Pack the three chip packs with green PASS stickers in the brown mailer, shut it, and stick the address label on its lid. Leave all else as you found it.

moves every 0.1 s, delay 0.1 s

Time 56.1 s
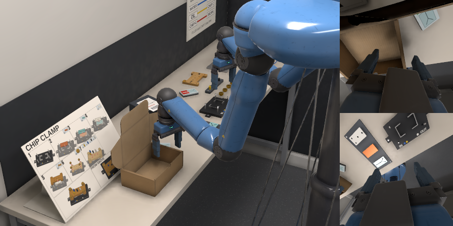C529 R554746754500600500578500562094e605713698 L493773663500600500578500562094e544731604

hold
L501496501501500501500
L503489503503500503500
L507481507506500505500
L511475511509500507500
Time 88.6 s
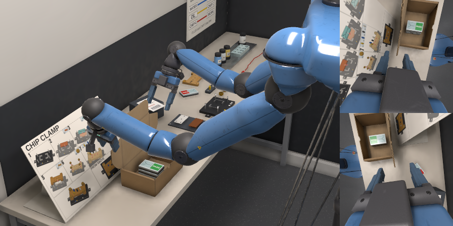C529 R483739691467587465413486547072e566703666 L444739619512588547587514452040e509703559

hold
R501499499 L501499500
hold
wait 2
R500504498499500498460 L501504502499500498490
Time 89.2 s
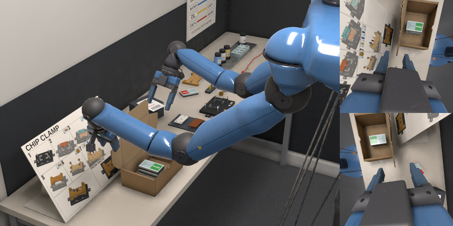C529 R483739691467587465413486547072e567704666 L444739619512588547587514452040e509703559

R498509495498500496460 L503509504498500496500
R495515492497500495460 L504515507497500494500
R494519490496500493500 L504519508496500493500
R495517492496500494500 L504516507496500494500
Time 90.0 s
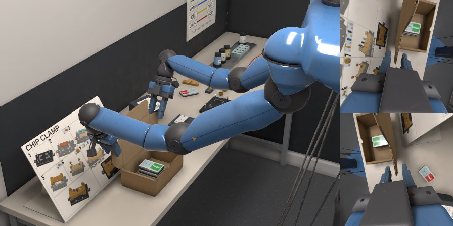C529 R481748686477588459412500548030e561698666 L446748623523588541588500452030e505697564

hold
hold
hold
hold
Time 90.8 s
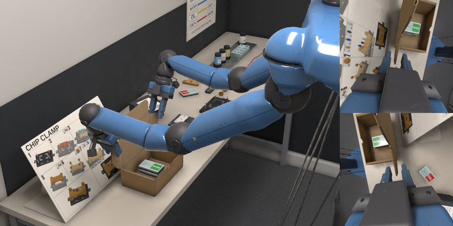C529 R481748686477588459412500548028e561698666 L447748623523588541588500452030e505696564

hold
hold
hold
hold
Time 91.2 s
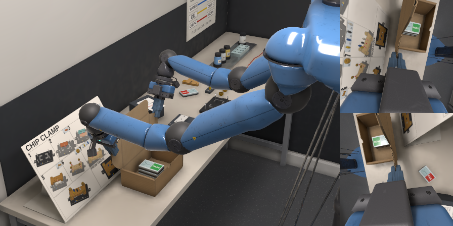C529 R481748686477588459412500548002e561698666 L447748623523588541588500452002e505696564

hold
R501500499500503500500 L502500499500497500500
R502500498500508500500 L503500498500492500500
R505500496500515500500 L506500498500485500500
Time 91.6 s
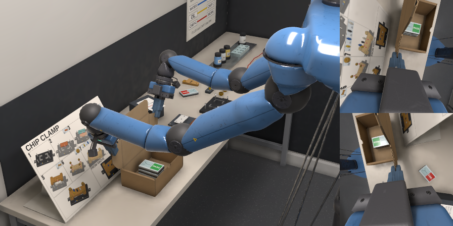C529 R481748686475588460415500552002e563700665 L447748623520588543590500457002e507699563

R507500493500522500500 L509500497500478500500
R509500491500528500500 L512500497500472500500
R508500490500530500500 L513500498500470500500
R507500489500530500500 L513500500500470499500
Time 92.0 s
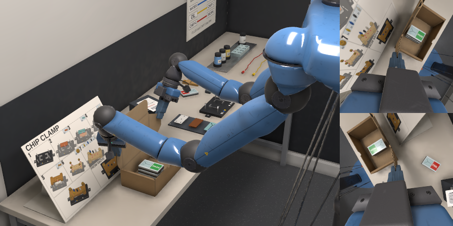C529 R484748683463588470437500577002e570710660 L451748622505588547599500489002e516710559

R505500489500531500500 L513500502500469499500
R504501488500531500500 L512500503500469500500
R503501488500530500500 L512500504500470500500
R502501488500530500500 L512501505500470500500
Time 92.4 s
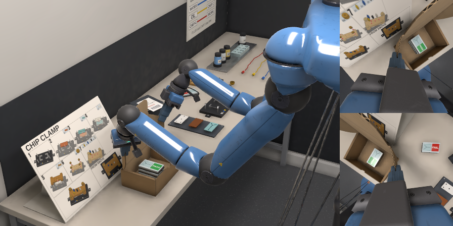C529 R487748679454588490479499598002e580720650 L456748623483588544594501535002e529719556

R501501488500530501500 L512501506501470500500
R500502487500529503500 L512502506502471501500
R500503487501528504500 L511502506503472503500
R502504488502526506500 L512504505505475504500
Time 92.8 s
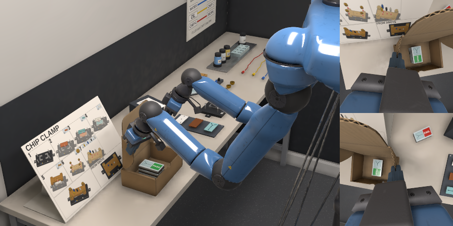C529 R487748672451586516529499596002e587726639 L462748626460586532565501576002e542725557

R504505489502522509500 L512505503507478506500
R506508489504517512500 L513508500509483510500
R509511490506512515500 L513511497510489513500
R512513491508506518500 L513513495511494516500
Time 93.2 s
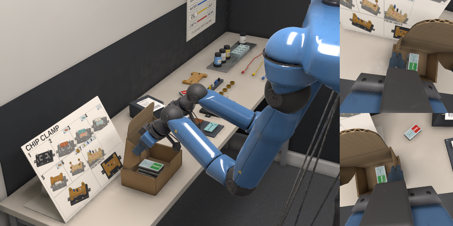C529 R490751668443574535553501585002e598730631 L467751626440574530543499590002e553729551

R512515493510502519500 L512515493512497518500
R512516495511500519500 L511517492512500519500
R511517496512499519500 L509518492511501520500
R509516497511499517500 L508518493510501518500
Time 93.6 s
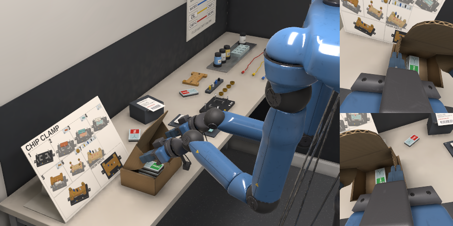C529 R495758665424548545552503585002e618733627 L472758624421547539543497590002e566733537

R507515498509500515500 L506516495508501515500
R506513499508500513500 L504515496507500513500
R504511499506500510500 L503513496506500510500
R503509499504500508500 L503510497505500507500
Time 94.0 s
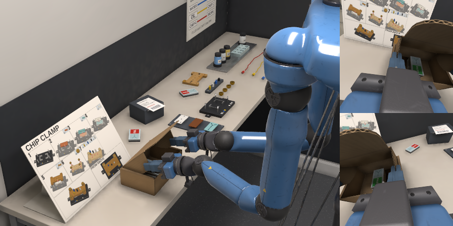C529 R497764664416526548551503586002e624733626 L474763622414526544545497589002e570733532

R501505499 L502506498503500504500
R500501500500501502500
hold
hold
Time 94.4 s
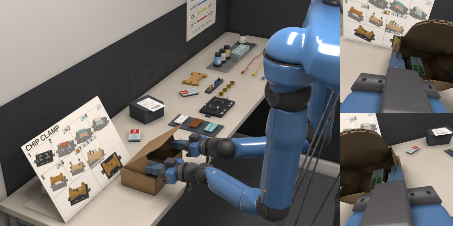C529 R498765663415522549551504586002e624733626 L475765622413521545545497589002e570733532

R500500501500500500500
hold
R500499500500500500540
R500499500500501500540
R500499500499501501540
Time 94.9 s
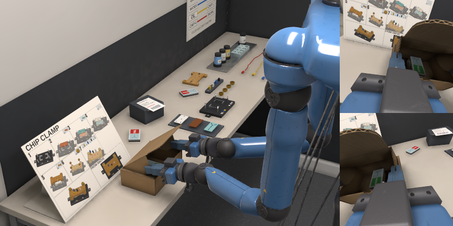C529 R497765663415522548550503586002e624733626 L475765622413522545545497589002e570733532

R500500500499500501540
R501500501500500500540
R501499501500500500540
R500499500500500500540
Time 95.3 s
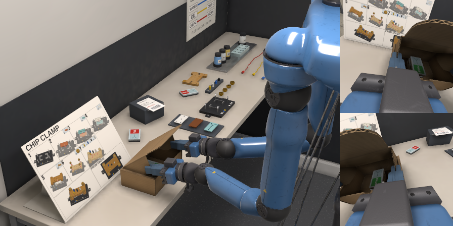C529 R498765663415522549550503586002e625733626 L475765622413522545545497589002e570733532

R500499500500501501540
R500500500500501501530
R500500500499500500500
hold
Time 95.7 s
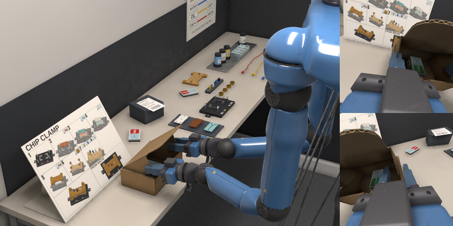C529 R498765664416521549551504586042e624733626 L475765622413522545545497589002e570733532

hold
R502499498
R509497494
R516495489499500500500
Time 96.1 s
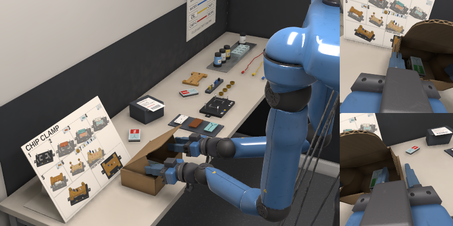C529 R498765663415522549551504586047e625733626 L475765622413522545545497589002e570733532

R522490483495501500500
R523485478489502501500
R517480476481502501500
R510476476474503500500
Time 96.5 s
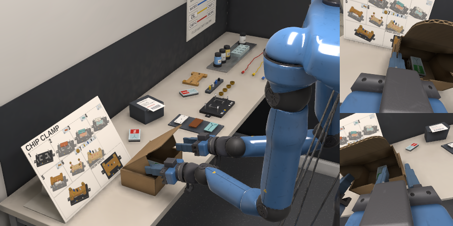C529 R508760655416527547552515584047e637732627 L475765622413522545545497589002e570733532

R506473474470503499500
R502472473467503498500
R497470475465502497500
R492468478464501497500
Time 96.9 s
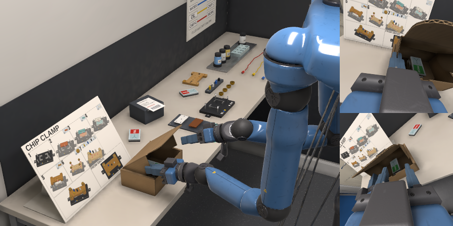C529 R510748644419549533557549566047e635732627 L475765622413522545545497589002e570733532

R486468481463501497500
R480469484463501497500
R474471488464500497500
R470475492464500496500
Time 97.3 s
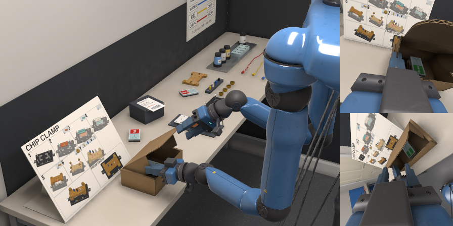C529 R505736636422563506560571536047e623733626 L475765622413522545545497589002e570733532

R468482495464500495500
R466489497465499494500
R466498498467499495500
R473505497473499498500
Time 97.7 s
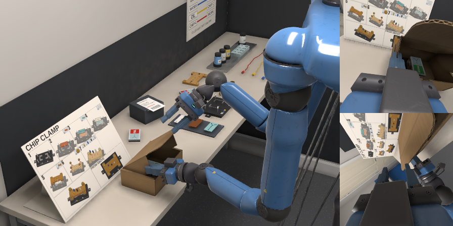C529 R492728633428563471567574496047e601731632 L475765622413522545545497589002e570733532

R488511495484499504500
R502513492495498511500
R512513490505497518500
R515511490511497523500
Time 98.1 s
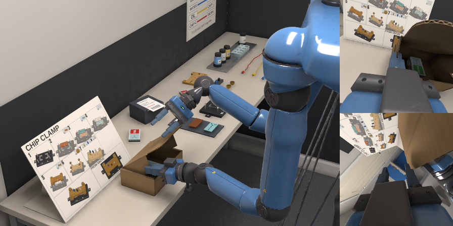C529 R486732631425548454562576479047e603731633 L475765622413522545545497589002e570733532

R516511491514496527500
R514512492514495528500
R512514494514496527500 L500500501
R510517496514496525500
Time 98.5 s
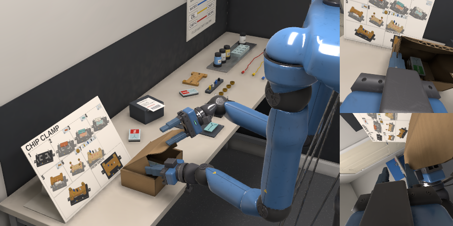C529 R491736627414527456532595496046e616733628 L475765621413521545545497589002e570733532

R507521498513496522500
R503522499510497518500
R500516500506499509500
R499508501502500501500
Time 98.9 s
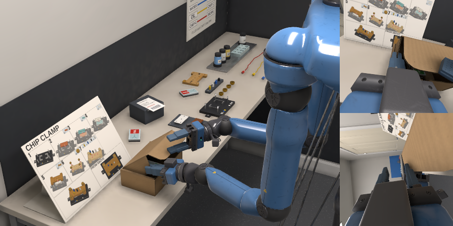C529 R495744626411505454498599514046e621733626 L475765622413521545545497589002e570733532

R499496501498501495500
R500488500495502491500
R501487500496501492500
R501490499497501494500
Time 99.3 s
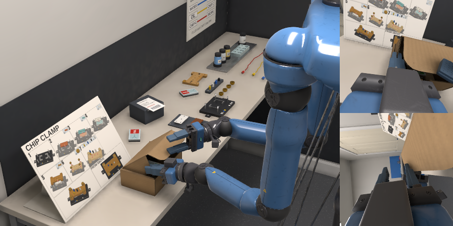C529 R494742626411507455502599512046e622733626 L475765622413522545545497589002e570733532

R500494499
R500498499
hold
hold
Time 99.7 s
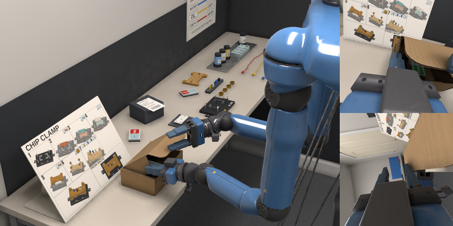C529 R494740626411511456508599509047e622733626 L475765622413522545545497589002e570733532

L500500500501500500522
hold
hold
hold
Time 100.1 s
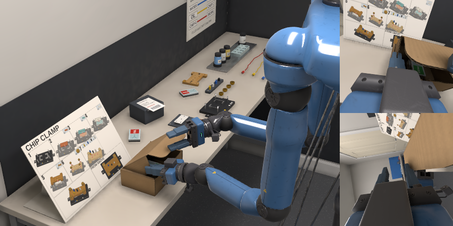C529 R495740626411511456508599509047e622733626 L475765622413521545545496589002e570733532

hold
hold
hold
hold
L504499497
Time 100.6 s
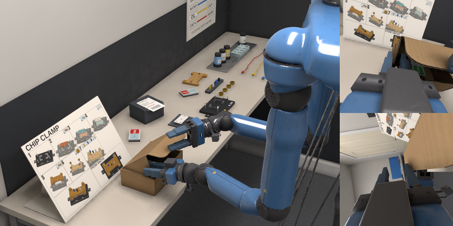C529 R495740626411511456508599509047e622733626 L475765622413521545545496589024e570733532

L511497493
L518496489498500499500
L522497485495501499500
L518499484492502498500
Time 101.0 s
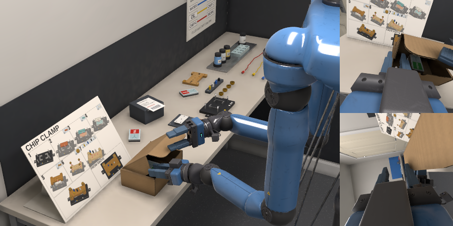C529 R494740626411511456508599509047e622733626 L482764617414524545546499589024e574733525

L508502485488504498500
L500503488485505498500
L496502489484505498500
L493500490483506497500
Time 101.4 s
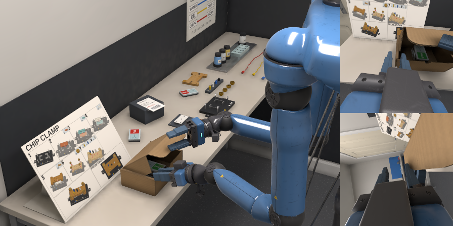C529 R495740626411511456508599509047e622733626 L483765612418536544552515584024e578732521

L491499492483507497500
L489499494483508497500
L487499495482510496500
L486500498481512495500
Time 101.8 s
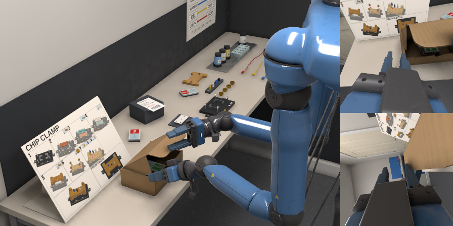C529 R495740626411511456508599509047e622733626 L479764608426552542563532571024e577733525

L485500502480515493500
L484501505479519491500
L484501508478522490500
L484501510478525488500
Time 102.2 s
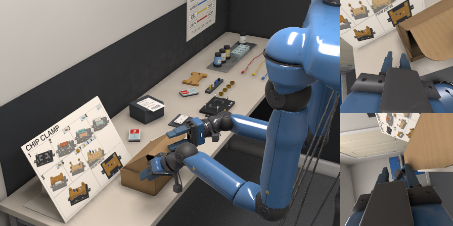C529 R495740626411511456508599509047e622733626 L473765609442571541580539545024e569733533

L484500510478526487500
L485500510478527487500
L487499510478527487500
L489498512479527487500
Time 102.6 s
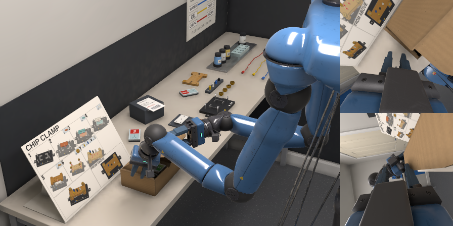C529 R494740626411511456508599509047e622733626 L465765615477593529596526491024e542726552

L491498515480527487500
L495498515482523488500
L498498512487517492500
L500499507492510495500
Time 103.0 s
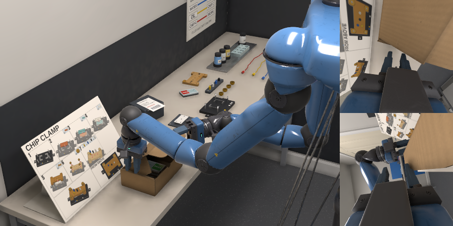C529 R494740626411511456508599509047e622733626 L462764621501600508589503455024e525712567

hold
L501499500
hold
hold
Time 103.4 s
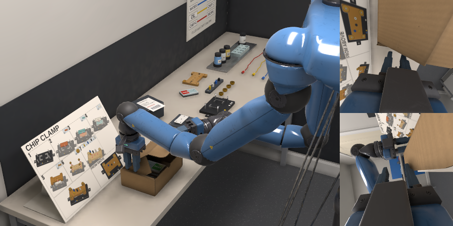C529 R494740626411511456508599509047e622733626 L462764621503600505588500452024e523710569

L500502500500500500540
L500503501500500500540
L500505501500500500540
L500508501500500501540
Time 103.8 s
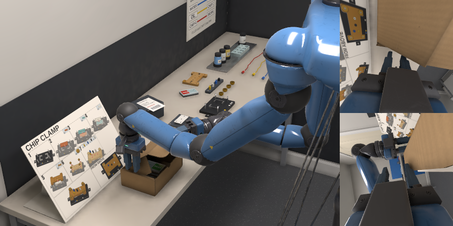C529 R494740626411511456508599509047e622733626 L462765621503600505588500452024e523710569

L501509501500500501540
L501509501500499500540
L500509502500499500531
R500501500500499500500 L500510501
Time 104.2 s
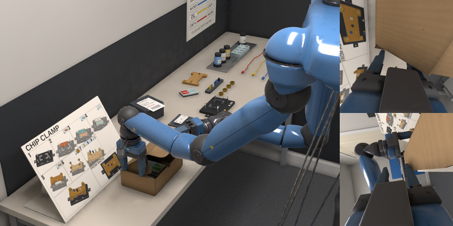C529 R494740626411511456508599509047e622733626 L463770622502600504588500453067e523710569

R502503499501499503500 L501511501
R503507499503499506500 L501511500
R503512500505498508500 L500509500
R501515502505498508500 L500510500
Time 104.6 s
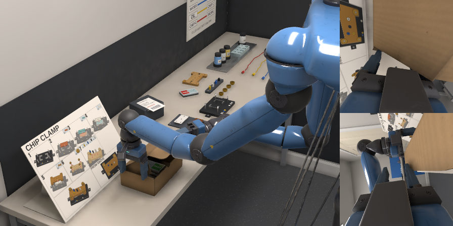C529 R496742625411506454499599514047e622733626 L463772622502600505588500453080e523710570

R496517504503499505500 L500511500500500500500
R491517506502499502500
R487516508
R484514510499501499500
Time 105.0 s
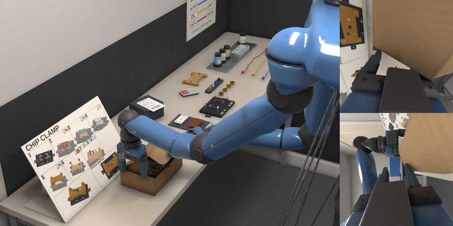C529 R495748627412502452493598517046e620733627 L463772622503600505588500453080e523709570

R482510510497502494500
R482505510494503488500
R484501509490504481500
R485499507487505475500
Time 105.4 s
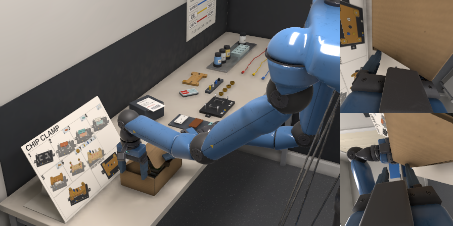C529 R489752630412511454507599510047e614733629 L463772623503600505588500453080e523709570

R486499506485505472500
R486501505485505472500
R485503504486505472500
R486505504487505472500
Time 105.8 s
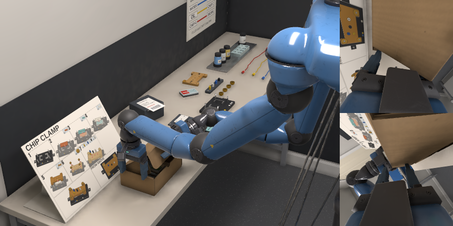C529 R485752631419537454547588489047e608732631 L463772623503600505588500453080e523709570

R490509503490505477500
R493513502493504485500
R497517501497502492500
R500518500
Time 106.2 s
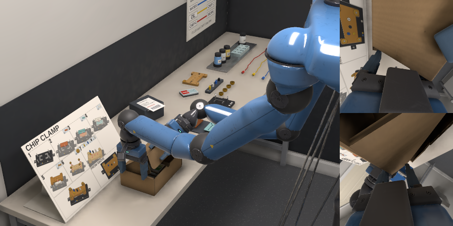C529 R482757631430553452569568475048e598730634 L463772623503600505588500453080e523710570

R504518498
R507516497
R506511497
R504506498
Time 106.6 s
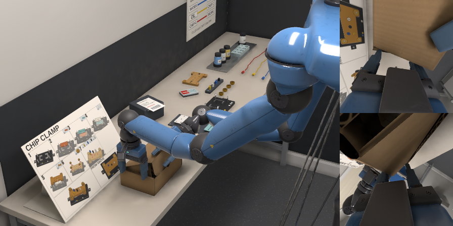C529 R485762630430554453569568475048e602731633 L463772623503600505588500453080e523710570

R503504498
hold
hold
hold
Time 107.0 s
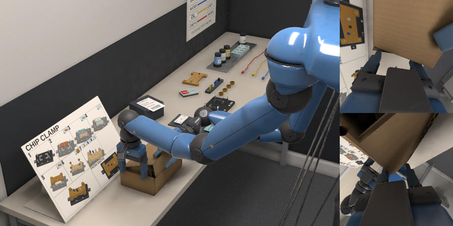C529 R486763629430554453569568475048e603731633 L463772623503600505588500453080e523710570

R501504499
R504506498
R507511496
R507515496
R505519497
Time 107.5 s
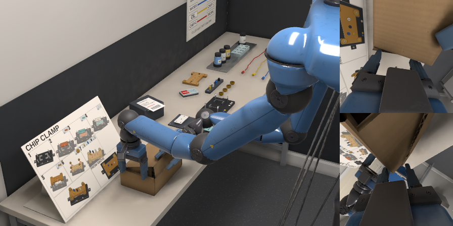C529 R489766628430554453569568475048e606732631 L463772623503600505588500453080e523710570

R501520499
R500519500
R499516501
R498512501
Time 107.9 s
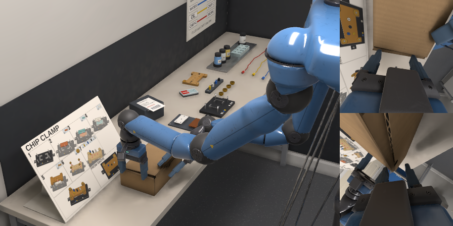C529 R490773627430554453569568475047e606732631 L463772623503600505588500453080e523710570

R498508501
hold
hold
hold
